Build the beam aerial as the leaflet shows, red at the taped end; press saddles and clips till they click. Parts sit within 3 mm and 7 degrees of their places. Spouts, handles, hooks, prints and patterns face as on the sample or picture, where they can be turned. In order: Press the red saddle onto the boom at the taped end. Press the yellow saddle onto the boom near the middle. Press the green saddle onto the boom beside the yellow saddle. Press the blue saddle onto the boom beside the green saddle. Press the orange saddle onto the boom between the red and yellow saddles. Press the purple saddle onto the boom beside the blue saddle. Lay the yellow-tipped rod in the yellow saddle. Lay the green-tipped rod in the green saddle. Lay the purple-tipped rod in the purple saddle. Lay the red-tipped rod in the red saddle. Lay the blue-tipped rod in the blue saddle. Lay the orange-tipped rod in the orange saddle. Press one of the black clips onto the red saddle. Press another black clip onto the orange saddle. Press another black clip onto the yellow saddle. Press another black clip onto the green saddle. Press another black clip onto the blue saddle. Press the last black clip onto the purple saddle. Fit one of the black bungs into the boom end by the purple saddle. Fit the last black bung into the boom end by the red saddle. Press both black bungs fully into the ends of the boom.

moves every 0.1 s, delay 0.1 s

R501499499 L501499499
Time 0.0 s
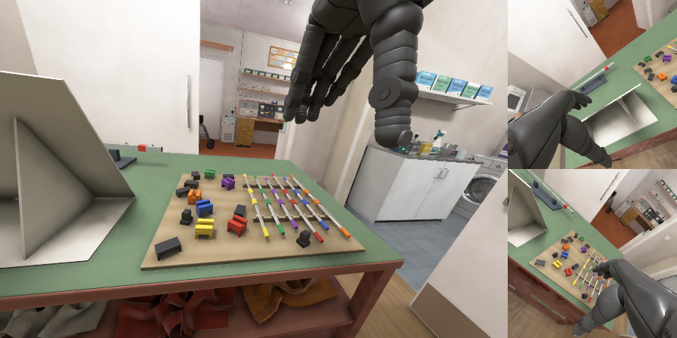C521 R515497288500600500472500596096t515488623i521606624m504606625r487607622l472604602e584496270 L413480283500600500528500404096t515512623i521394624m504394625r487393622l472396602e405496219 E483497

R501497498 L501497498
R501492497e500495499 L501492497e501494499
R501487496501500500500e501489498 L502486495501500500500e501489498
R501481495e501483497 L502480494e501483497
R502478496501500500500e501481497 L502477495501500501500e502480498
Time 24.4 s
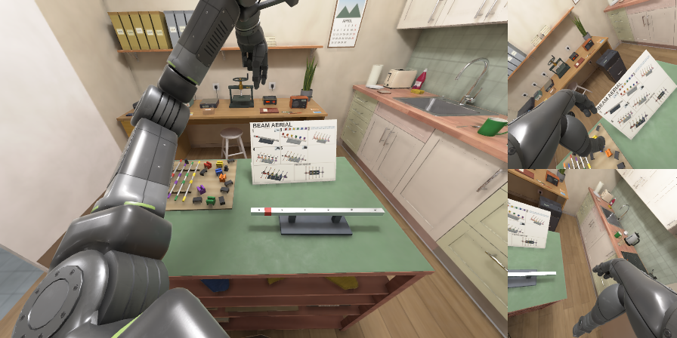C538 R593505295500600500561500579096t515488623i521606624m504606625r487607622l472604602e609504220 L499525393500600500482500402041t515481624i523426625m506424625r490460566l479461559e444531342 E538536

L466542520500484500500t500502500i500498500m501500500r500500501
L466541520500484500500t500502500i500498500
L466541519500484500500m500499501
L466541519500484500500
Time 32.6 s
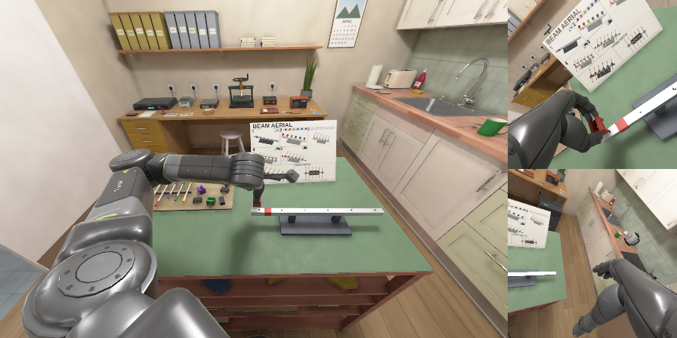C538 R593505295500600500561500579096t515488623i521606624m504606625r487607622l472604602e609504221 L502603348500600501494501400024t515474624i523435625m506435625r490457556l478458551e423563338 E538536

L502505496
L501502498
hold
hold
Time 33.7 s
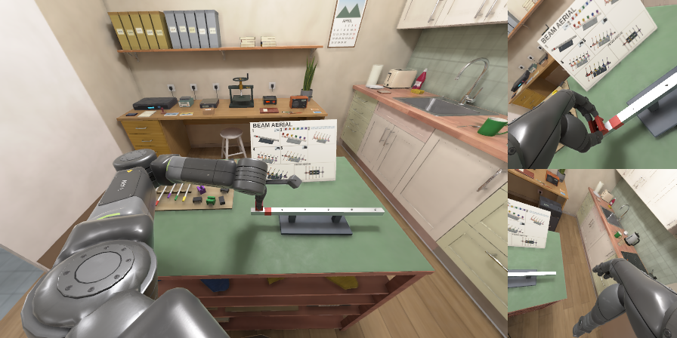C538 R593504295500600500561500579096t515488623i521606624m504606625r487607622l472604602e609504221 L502605347500600500494500400024t515474624i523435625m506435625r490457556l478458551e423564338 E538536

L500505499
L499512500
L499515500500501499500
L500512499
L500507499500500500500
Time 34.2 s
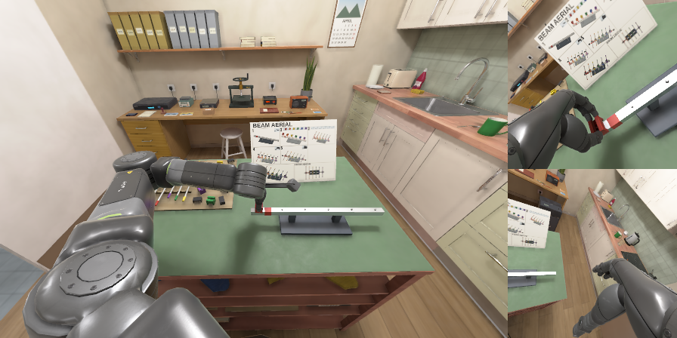C538 R593504295500600500561500579096t515488623i521606624m504606625r487607622l472604602e609504221 L502610347501600500493500400024t515474624i523435625m506435625r490457556l478458551e422565337 E538536

L500503499
hold
hold
L500502499t502473490i499513496m500513495
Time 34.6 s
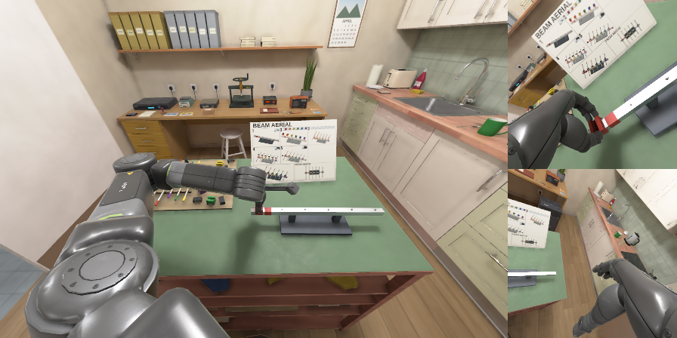C538 R593504295500600500561500579096t515488623i521606624m504606625r487607622l472604602e609504221 L502610347501600500494500400024t515474624i523435625m506435625r490457556l478458551e422566337 E538536

L500504499t504460482i498520493m500519492
L500506499t505460481i498520492m499519491
L500508499t505459481i497522492m499521491
L500510499i496521492m499522490
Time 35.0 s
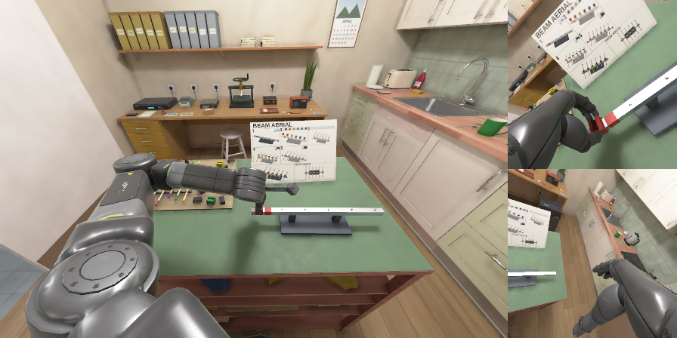C538 R593504295500600500561500579096t515488623i521606624m504606625r487607622l472604602e609504221 L502611348501600501494501400022t515472624i525435625m507436625r490457556l478458551e422566337 E538536

L500512500
hold
hold
hold
L501505499t504460482m495521491
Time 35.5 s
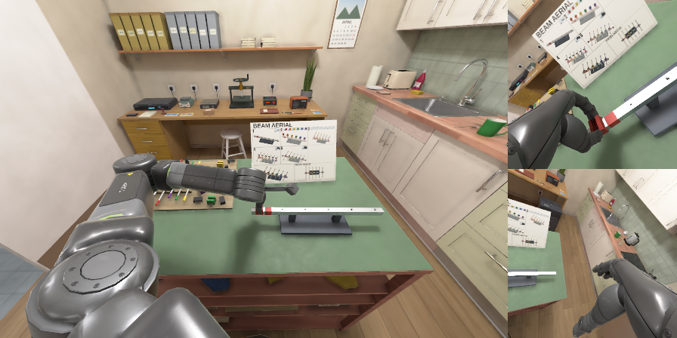C537 R593504295500600500561499579096t515488623i521606624m504606625r487607622l472604602e609504222 L502611348501600501494501400021t516472624i523435625m511436625r490457556l478458551e422566338 E538536

L501498499t502471489i499514496m495515494r500501502l500501501
L501498499t500492497i500500499m497502498r501504504l501503503
L501498499t499508500i500490500m499490500r500502508l501502507
Lt499510500i500488500m499488500r500501507
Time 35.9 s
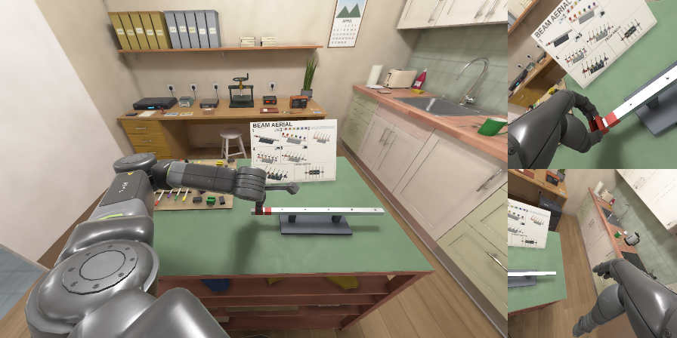C538 R593504295500600500561500579096t515488623i521606624m504606625r487607622l472604602e608504220 L502610347501600500494500400025t516474624i524434625m508435625r490460559l478461553e422566337 E538536

Lt499510501m498488501r500499504l500500504
L500498499i500497500m498496500r500500502
Lt500501500l500500501
Lm500501500
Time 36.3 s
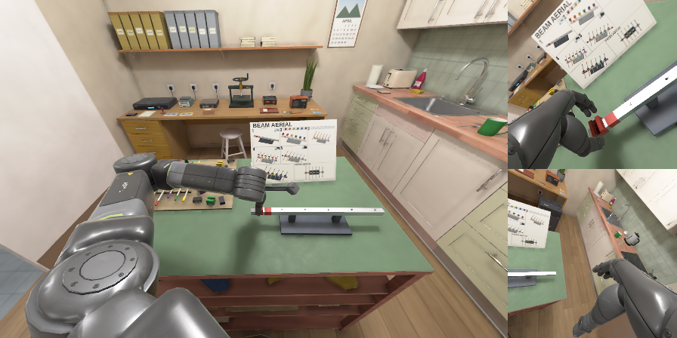C538 R593504295500600500561500579096t515488623i521606624m504606625r487607622l472604602e609504221 L502610347501600500494500400045t514484624i524424625m506423625r490460566l478461559e422566337 E538536

hold
L500494500
L499487501
L495479508
L489474518
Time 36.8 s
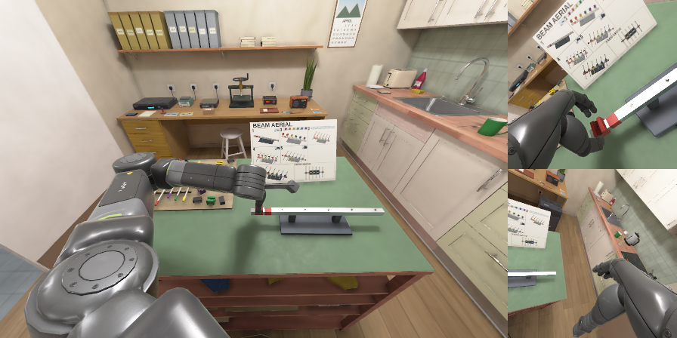C538 R593504295500600500561500579096t515488623i521606624m504606625r487607622l472604602e608504221 L501606349500600500494500400044t515483624i524424625m506424625r490460566l478461559e421564337 E538536

L481476532t501497500i500501500m500501500
L475484543t501487498i500506499m500506498r500500498l501500499
L471492549t501496500i500502500m500502500r500500501l501500500
L471498549t501488498i499506499m500506499r500500499l500500499
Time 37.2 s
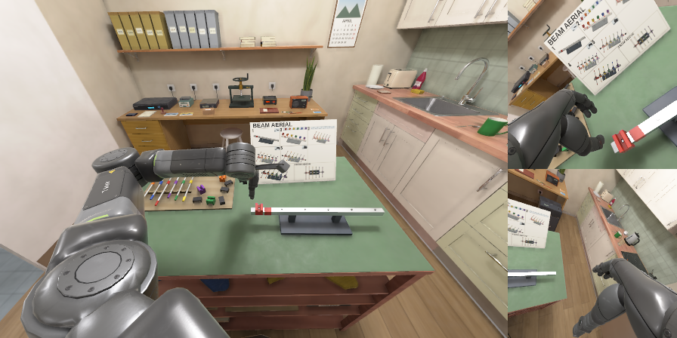C538 R593504295500600500561500579096t515488623i521606624m504606625r487607622l472604602e609504221 L494600362501600500494500400034t515476623i524427625m506427624r490460565l479461559e412559332 E538536

L470501550t500505501i500498501m500498501r500500501l500500501
L471503550
L471503550t499508501
L471503550501501500500
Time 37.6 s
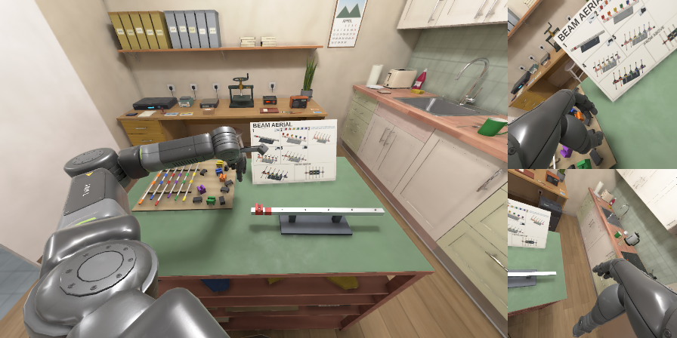C538 R593504295500600500561500579096t515488623i521606624m504606625r487607622l472604602e609504221 L481601384501600500493500400038t515479624i524426626m506426625r490460566l479461560e406557327 E538536

L471503550e497496498
L471504550
L472503550
L471504550
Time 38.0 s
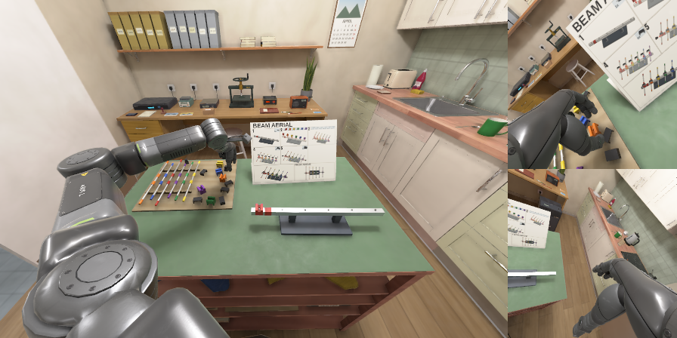C538 R593505295500600500561500579096t515488623i521606624m504606625r487607622l472604602e609504220 L470603402501600500492500400040t515480624i524426626m506426625r490460566l479461560e407557328 E538536

L472504550
L472506549
L474510547
L476516542
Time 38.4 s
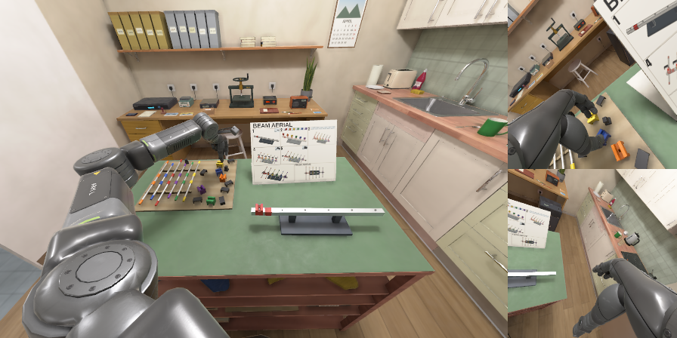C538 R593505295500600500561500579096t515488623i521606624m504606625r487607622l472604602e609504220 L458605422501600500493500400040t515480624i524426626m506426625r490460566l479461560e413560332 E538536

L482519532
L489521521501500501500
L495518511
L499514504
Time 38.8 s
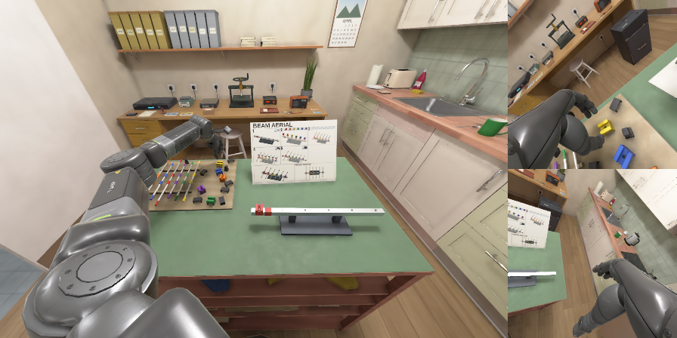C538 R593505295500600500561500579096t515488623i521606624m504606625r487607622l472604602e609504220 L451614434500600500492500400040t515480624i524426626m506426625r490460566l479461560e421563336 E538536

L500508500500500500500
L501503499
hold
hold
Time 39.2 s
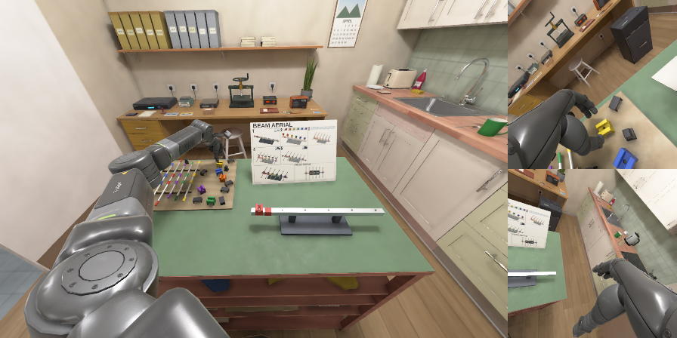C538 R593505295500600500561500579096t515488623i521606624m504606625r487607622l472604602e609504220 L451617435500600500492500400040t515480624i524426626m506426625r490460566l479461560e422564337 E538536

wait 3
L500498498
hold
L500498498
hold
hold
L500507498
L500515498501501500500
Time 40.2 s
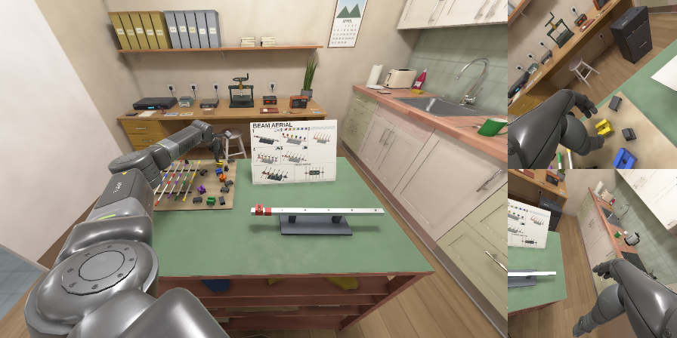C538 R593505295500600500561500579096t515488623i521606624m504606625r487607622l472604602e609504220 L451617435500600500492500400040t515480624i524426626m506426625r490460566l479461560e422564336 E538536

L501518498
L500514499
L500508499
Lt500497500i500504500m500502500e501498501
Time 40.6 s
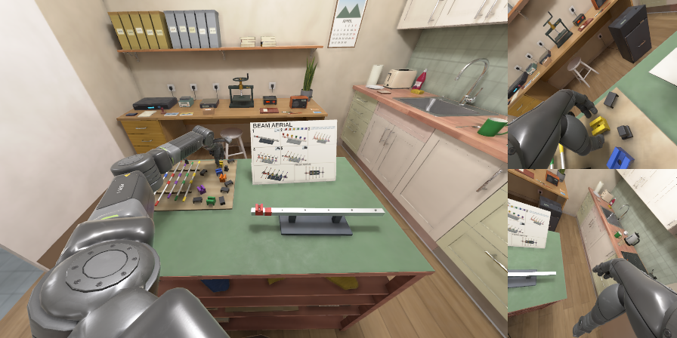C538 R593505295500600500561500579096t515488623i521606624m504606625r487607622l472604602e609504220 L451624434500600500491501400040t515480624i524426626m506426625r490460566l479461560e422567336 E538536

L500499498t500495500i500506500m500505500
L500499499500500500500t500495500i500506500
Lt500496500i500506500m500505500
Lt500496500i500506500m500505500
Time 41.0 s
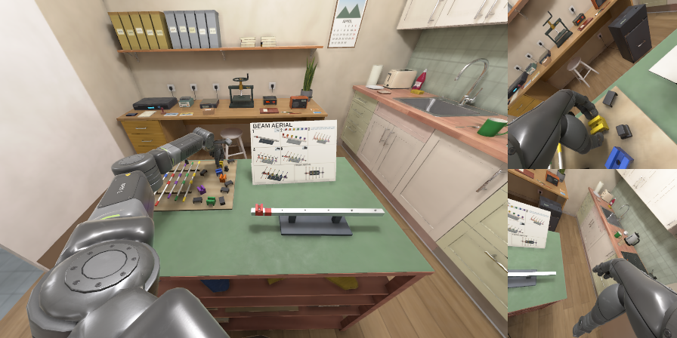C538 R593505295500600500561500579096t515488623i521606624m504606625r487607622l472604602e609505220 L451625435500600500491500400030t515476624i524432626m506430625r490460566l479461560e422566337 E538536

Lt500496500i500506500m500505500
Lt500501500i500502500m500505500
Lt500499500i500503499m501500500
L500498498t501492498i499505498m500502499r500500499l500500499
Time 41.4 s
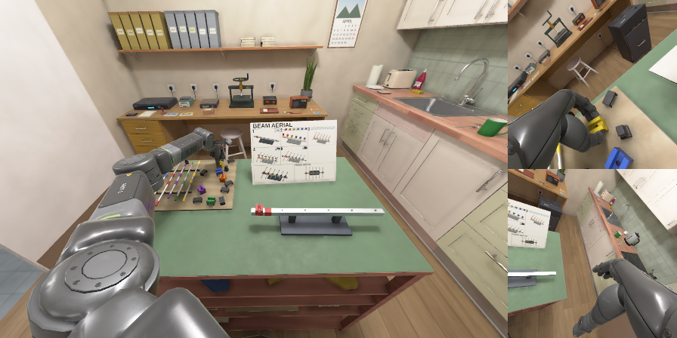C538 R593505295500600500561500579096t515488623i521606624m504606625r487607622l472604602e609505220 L451625435500600500491500400025t515476625i524436626m506435626r490460566l479461560e422566337 E538536

Lt501484496i499507498m500504498r500500497l500500497
Lt502481495i499509498m499507497
Lr500500497l501499497
L500494499i498510497m500508497r500500497
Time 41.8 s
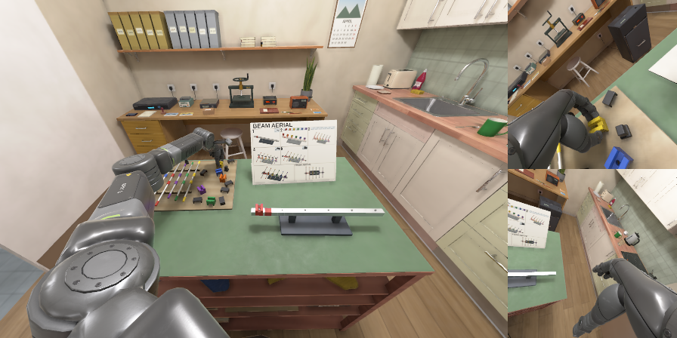C538 R593505295500600500561500579096t515488623i521606624m504606625r487607622l472604602e609505220 L451625434500600500491500400022t515473624i524436626m506435625r490460563l479461557e422566336 E538536

L500486498r500500497l501499498
L502475497500501500500r500500497l500500498
L504464494500503500500
L511457489500507500500r500499497l500500498
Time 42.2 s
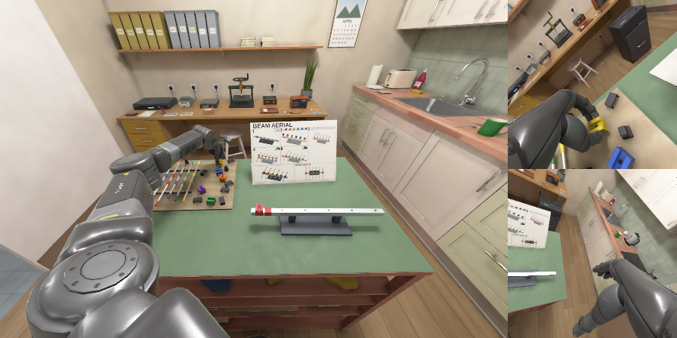C538 R593505295500600500561500579096t515488623i521606624m504606625r487607622l472604602e609505220 L452617434500600500490500401022t515473624i523437626m507436625r490460559l479460554e421564336 E538536

L518453481500512500500
L527458473500517500500
L533468466500518500500r499499499l500499499
L539480461500518500500
